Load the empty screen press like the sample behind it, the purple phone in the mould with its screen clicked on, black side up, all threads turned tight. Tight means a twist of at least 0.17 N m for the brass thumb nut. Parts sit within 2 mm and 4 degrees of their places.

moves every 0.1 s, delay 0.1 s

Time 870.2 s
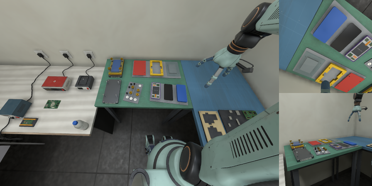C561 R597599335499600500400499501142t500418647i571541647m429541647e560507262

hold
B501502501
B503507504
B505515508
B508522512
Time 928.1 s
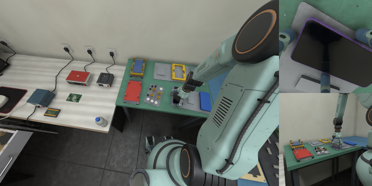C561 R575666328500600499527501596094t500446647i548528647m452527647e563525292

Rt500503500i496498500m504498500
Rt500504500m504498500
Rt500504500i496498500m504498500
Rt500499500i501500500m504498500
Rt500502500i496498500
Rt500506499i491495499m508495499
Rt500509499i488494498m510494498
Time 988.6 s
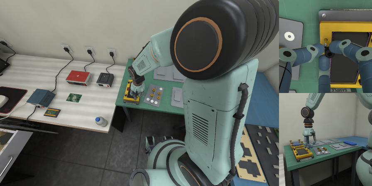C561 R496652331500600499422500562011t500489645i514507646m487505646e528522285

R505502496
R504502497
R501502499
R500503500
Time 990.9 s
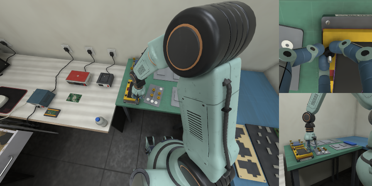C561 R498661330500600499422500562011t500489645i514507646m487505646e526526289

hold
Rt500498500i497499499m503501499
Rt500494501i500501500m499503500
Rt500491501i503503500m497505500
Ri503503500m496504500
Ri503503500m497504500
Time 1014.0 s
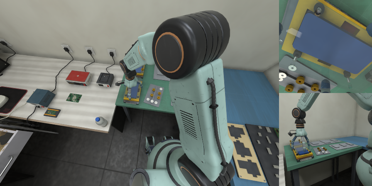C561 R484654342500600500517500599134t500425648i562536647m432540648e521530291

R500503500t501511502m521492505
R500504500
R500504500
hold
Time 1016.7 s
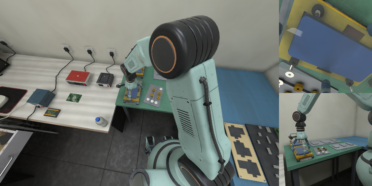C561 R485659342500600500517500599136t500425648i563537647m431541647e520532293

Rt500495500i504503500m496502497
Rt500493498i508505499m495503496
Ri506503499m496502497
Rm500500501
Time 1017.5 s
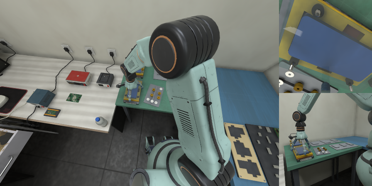C561 R485659342500600500517500599142t500417646i572541646m428542646e520532293

R500492500
R500483500t500506501i495497501m506497501
R503481500500501500500t500514501i489494501m511494501
R507484501500503500500i489494500m511494500
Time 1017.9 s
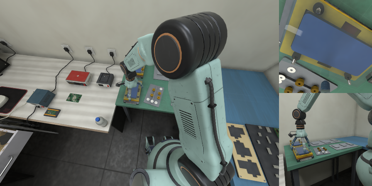C561 R485654342500600500517500599142t500420646i569540647m431540647e521530292

R512489502500504500500t500510500i491495500m509495500
R516494503500505500500t500506499i492495499m509495499
R517497504500505500500t500505500i491495500m510495500
R517498504500505500500t500505500i491494500m510494500
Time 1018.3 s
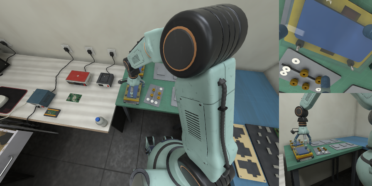C561 R491650343500600500524500597112t500434646i555532647m445532647e526526289

R518499503500506500500t500506500i490494500m510494500
R517500503500506500500t500508500i490494500m510494500
R518500504500506500500t500508500i490495500m510494500
R518500504499505500500t500508500i490494500m510494500
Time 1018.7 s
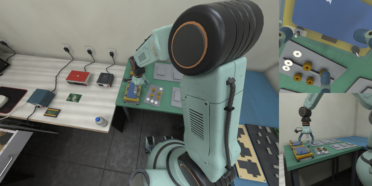C561 R498650344499600500532500595092t500441647i545526647m455526647e528525290

R517501503499505499500t500508500i490494500m510494500
R517502503500505499500t500508500i490494500m510494500
R518502503500505500500t500508500i489494500m511494500
R517501503500505500500t500512500i489494500m511494500
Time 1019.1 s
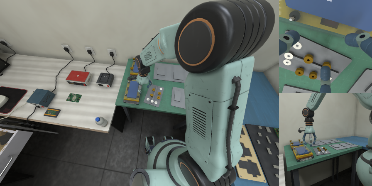C561 R507650346500600500540501592065t500452647i532519647m468518647e533525290

R517502504500506500500t500512500i489494500m511494500
R517502504500505500500t500512500i489494500m511494500
R518502503500505500500t500512500i490494500m509495500
R518502503500505500500t500512500i495497500m505497500
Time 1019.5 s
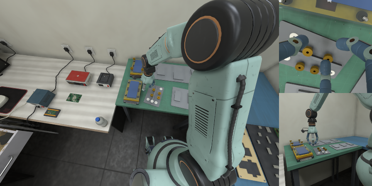C561 R513651347499600500546501589040t500465647i521513647m479512647e535525291

R517503503500505499500t500512500i496498500m503498500
R516503504500505499500t500504500i497498499m502498499
R517503504500505500500t500504498i492495497m508495497
R517503503500505500500t500505500i499499500m501500500
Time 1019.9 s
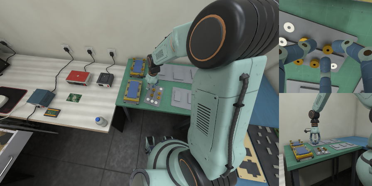C561 R522652349500600499554501584023t500476646i515509646m485509646e539525292

R517503503500504500500t500506498i495497497m506497497
R517503504500504500500t500510496i490494494m510494494
R517504504500505500500t500501501i503502501m497501501
R517504503500505500500t500499502m494503503
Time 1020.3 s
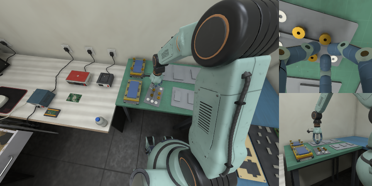C561 R528654350499600499559501581007t500484644i508505643m492505643e541525293

R517504503500504499500
R517504503500504499500
R517505503500503500500
R517505503501503500500
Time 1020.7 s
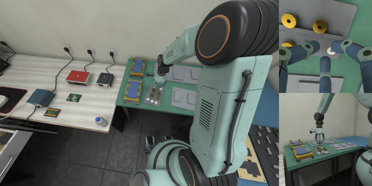C561 R536656352500600499564501577020t500482647i516509647m484509647e544526295

R516506504501503500500
R516507503500502500500
R513509503
R510508502
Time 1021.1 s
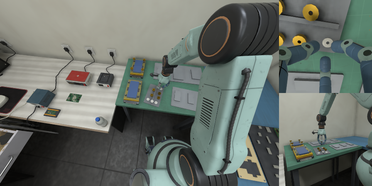C561 R544659353499600500567501575021t500482647i516509647m484509647e548529298

R506505501
hold
hold
hold
R499507500
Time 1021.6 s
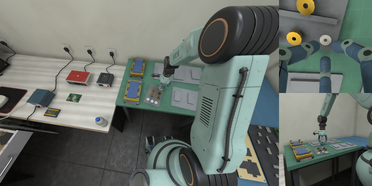C561 R545660354499600500566501575021t500482647i516509647m484509647e548529298

R499513500
R500515500
R500513500
R500509500
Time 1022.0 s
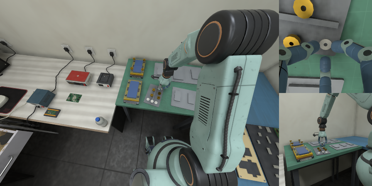C561 R545665353500600500566501575021t500482647i516509647m484509647e548533302

R500505500
R500503500
hold
hold
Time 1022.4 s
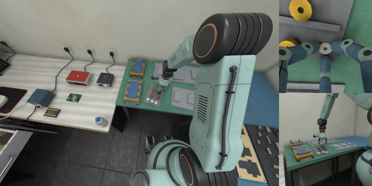C561 R545667354500600500566500575021t500482647i516509647m484509647e548533302

R500501500
R500500500t500505500i496497500m504498500
hold
Rt500505500i495497500m505498500
Rt500505500i495497500m505497500
Rt500505500i495497500m505497500
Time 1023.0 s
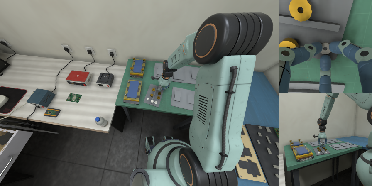C561 R545667354500600500566500575012t500487647i512507647m488507647e548533302

Rt500505500i495497500m505497500
Rt500505500i494497499m505497500
Rt500502499i497499498m503498498
Rt500504497i494497496m506497496
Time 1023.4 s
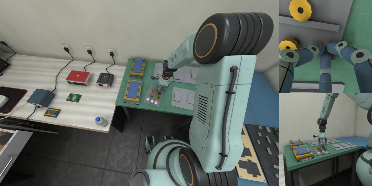C561 R545667354500600500566500575006t500490648i510505648m491506648e548533302

hold
hold
hold
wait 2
R500495500
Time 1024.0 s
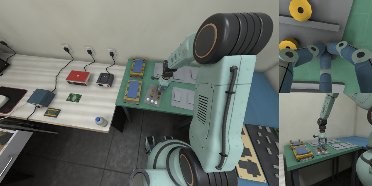C561 R545667354500600500566500575006t500490647i510506647m490506647e548533302

R500488500
R499481500
R495478501
R483478503
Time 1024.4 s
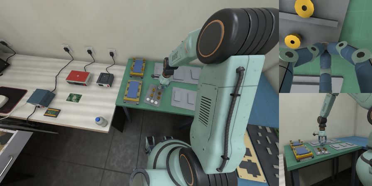C561 R544660354500600500566500575006t500490647i510506647m490506647e548529298

R470481505
R459485508
R451488510
R447491510
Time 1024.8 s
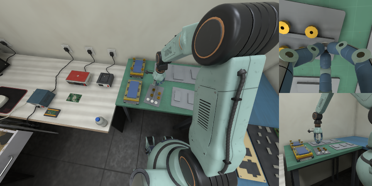C561 R530653356500600500566500575006t500490647i510506647m490506647e543528296

R447493509
R450497509
R456500508
R468503506
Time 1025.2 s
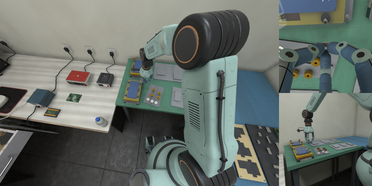C561 R506651361500600499566500575006t500490647i510506647m490506647e531532298

R481505504
R492505502
hold
hold
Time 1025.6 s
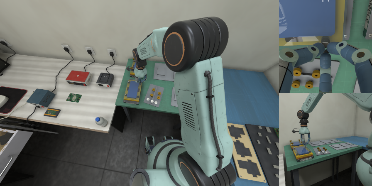C561 R501653362500600500566501575006t500490647i510506647m490506647e528535300

hold
R501501500
R501502500
hold
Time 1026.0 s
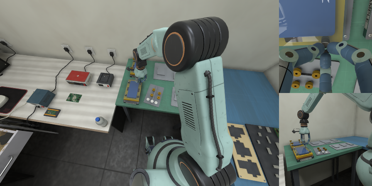C561 R501653362500600500566501575006t500490647i510506647m490506647e528535300

R500502500
R500503500
R500503500
R500503500
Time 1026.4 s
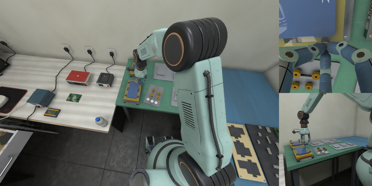C561 R501654362500600500566501575006t500490647i510506647m490506647e528535300

R500504500
R500503500
R500503500
hold
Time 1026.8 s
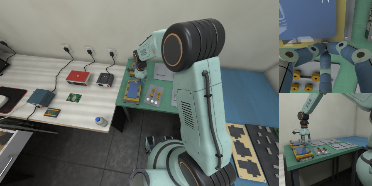C561 R501655362500600500566501575006t500490647i510506647m490506647e528536301

R500502500
hold
hold
hold
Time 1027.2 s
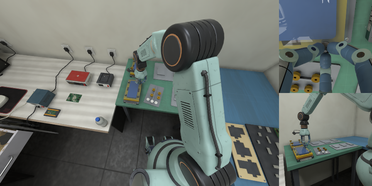C561 R501656362500600500566501575006t500490647i510506647m490506647e528536301

Rt500503498i495497497m505497497
Rt500499499i499500498m500500498
Rt500494500i504503499m495503499
Rt500492500i506504500m494504500
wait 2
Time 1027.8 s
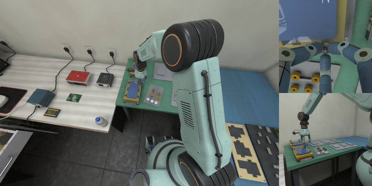C561 R501656362500600500566501575014t500485646i513507646m487507646e528536301

Rt500499500
hold
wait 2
R500493499
R501486498500501500500
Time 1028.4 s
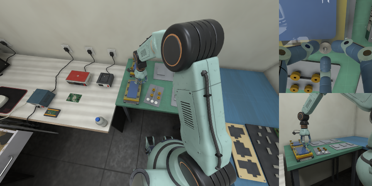C561 R501656362500600500566501575021t500481647i516509647m484509647e528536301

R507486490500502500500
R515491481500502500500
R523496471500503500500
R528500464499504500500
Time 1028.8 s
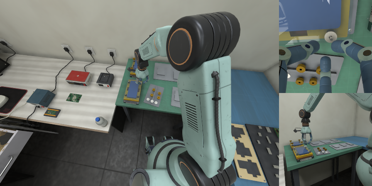C561 R505651356499600500568500573021t500481647i516509647m484509647e532528294

R531504460499505500500
R532507458500505499500
R532510459500504499500
R531511460499504500500
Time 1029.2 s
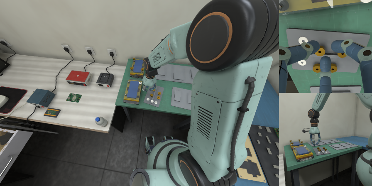C561 R519653338500600500573500568021t500481647i516509647m484509647e538521286

R527512464499504500500
R523513469
R516512479
R509511488
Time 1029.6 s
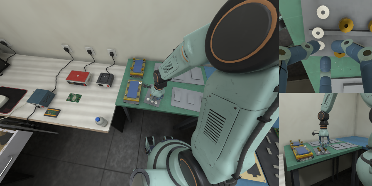C561 R530658324500600500576500565021t500481647i516509647m484509647e542518284

R504506496
R501502499
R500500500500501500500
hold
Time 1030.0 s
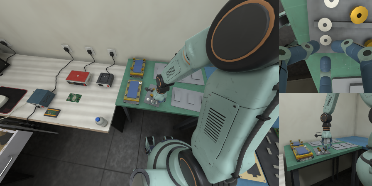C561 R532660322500600500576500565021t500481647i516509647m484509647e542519284

R499501500
R499506501
R500511501
R500513500
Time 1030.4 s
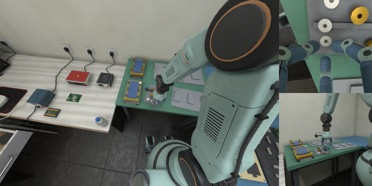C561 R531662322500600500577500564021t500481647i516509647m484509647e542520287

R500512500
R500509500
R500506500
hold
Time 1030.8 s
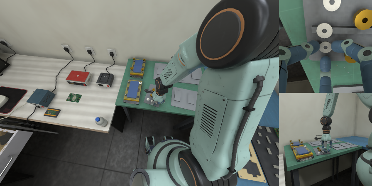C561 R531667322500600499577500564021t500481647i516509647m484509647e541523290

hold
Rt500505500i495497500m505497500
hold
Rt500505500
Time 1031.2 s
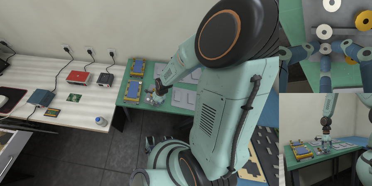C561 R531667322500600500577500564015t500485647i513508647m486508647e541523290

Rt500505500i495497499m506497499
Rt500505500i495497500m505497500
Rt500505500i495497500m505497500
Rt500501500i499499500m501499500
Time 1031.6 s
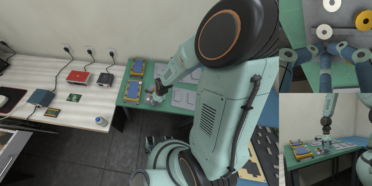C561 R531667322500600500577500564006t500489647i510506647m491506647e541523290

Rt500504498i495497497m505497497
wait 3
Rm505497497
hold
hold
R500495500
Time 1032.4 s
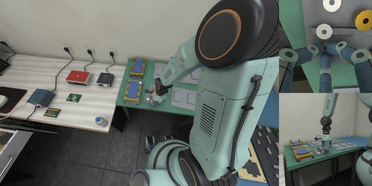C561 R531667322500600500577500564006t500489647i510505647m491505647e541523290

R500488500
R499481501
R496477503
R486478511
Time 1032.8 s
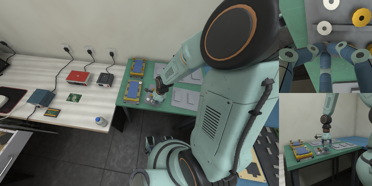C561 R531661322500600500577500564006t500489647i510505647m491506647e542519284

R475482520
R465486528
R459488533
R458491534
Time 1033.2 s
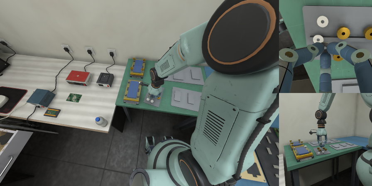C561 R521654330500600500577500564006t500489647i510505647m491505647e539519284

R458493534
R457494535
R456496536
R456498535
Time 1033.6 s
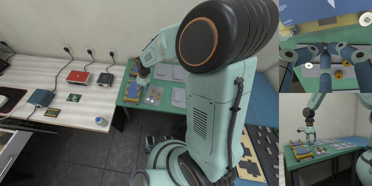C561 R502650345500600499577500564006t500489647i510505647m491506647e530525290

R458500534
R462502531
R466504527
R476506520
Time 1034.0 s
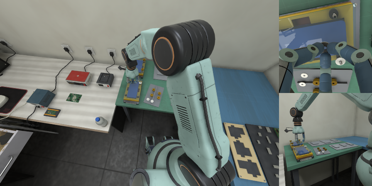C561 R484650360500600499577501564006t500489647i510505647m491506647e521537299

R486507511
R495505505
hold
hold
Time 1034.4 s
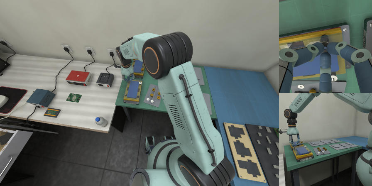C561 R477653366500600499576501564006t500489647i510505647m491506647e516544303

hold
R500501499
R500502499
R499502500
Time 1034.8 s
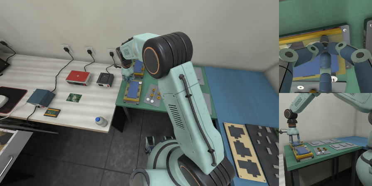C561 R477653365500600499576501564006t500489647i510505647m491506647e516544302

R500503500
R500503500
R500503500
R500503500
